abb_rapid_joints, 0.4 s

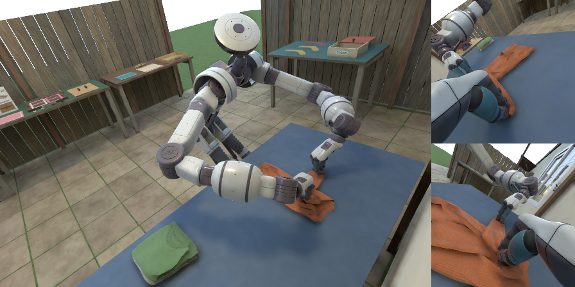R joints 66 77 -44 97 129 -61 -74, 633 -418 40, 6 26 -96, 28 92 26, 0, tips 21 48 154, 28 66 156, 5 60 154. L joints 100 11 -75 83 97 -75 -56, 654 -211 21, 1 0 -100, 51 86 0, 0, tips 21 -47 154, 32 -62 155, 7 -62 154. Torso joints 371. Base. Camera 788 -1140 828, -52 65 -56, 83 54 -15
T_ROB_R: MoveAbsJ [66.4,77.4,-43.7,97.0,129.2,-61.2,-74.1], vmax, fine, tool0;
T_ROB_R: g_MoveTo 0.0;
T_ROB_R: Set_thumb [21.1,48.1,154.2];
T_ROB_R: Set_index [28.4,65.7,155.7];
T_ROB_R: Set_middle [5.3,60.1,154.2];
T_ROB_L: MoveAbsJ [99.5,11.2,-74.8,82.6,96.7,-74.9,-55.7], vmax, fine, tool0;
T_ROB_L: g_MoveTo 0.0;
T_ROB_L: Set_thumb [21.4,-47.0,154.2];
T_ROB_L: Set_index [32.3,-61.6,154.6];
T_ROB_L: Set_middle [6.5,-61.5,153.6];
Set_torso [371.5];
Set_base [0.0,0.0,0.0];

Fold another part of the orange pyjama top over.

T_ROB_R: Set_thumb [24.7,80.1,141.3];
T_ROB_R: Set_index [28.7,41.8,145.6];
T_ROB_R: Set_middle [6.6,51.5,149.8];
T_ROB_L: MoveAbsJ [100.6,10.7,-73.9,83.1,97.6,-76.8,-55.9], vmax, fine, tool0;
T_ROB_L: g_MoveTo 0.3;
T_ROB_L: Set_thumb [24.6,-79.0,141.4];
T_ROB_L: Set_index [28.0,-41.8,146.2];
T_ROB_L: Set_middle [6.9,-54.3,149.8];
Set_base [0.1,0.0,0.0];
